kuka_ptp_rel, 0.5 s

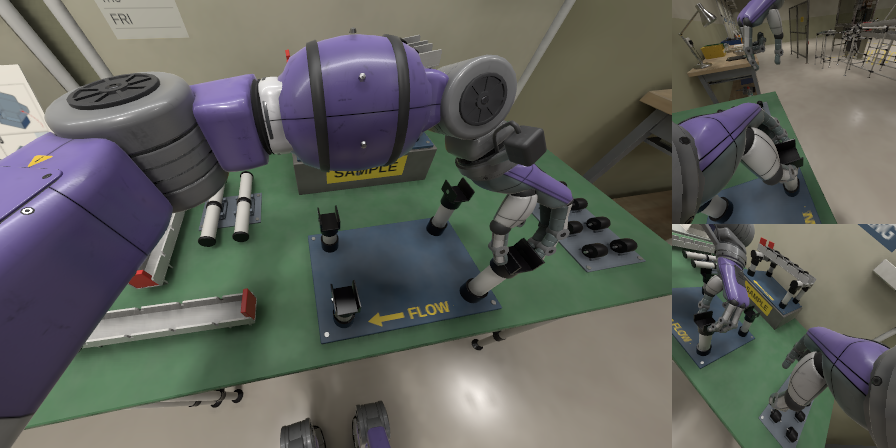R joints 94 136 -61 115 133 -63 -39, 249 -490 1097, 0 0 -100, 96 29 0, 28, tips 15 17 124, 15 76 126, 6 43 74, -10 40 66. L joints 117 -11 -88 84 113 -52 5, 272 -290 1010, -46 -1 -89, 1 100 -2, 31, tips 15 -23 124, 23 -69 125, 6 -69 125, -10 -43 56. Torso joints 406. Base. Head -11 52. Camera 168 -15 1278, 60 -12 -79, -20 -98 0

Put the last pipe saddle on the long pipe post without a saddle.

R: GRIP(27.4)
L: PTP_REL {A1 -1.35, A2 -0.01, A3 -0.92, A4 -0.02, A5 -0.97, A6 0.71, A7 -0.45}
L: GRIP(16.3)
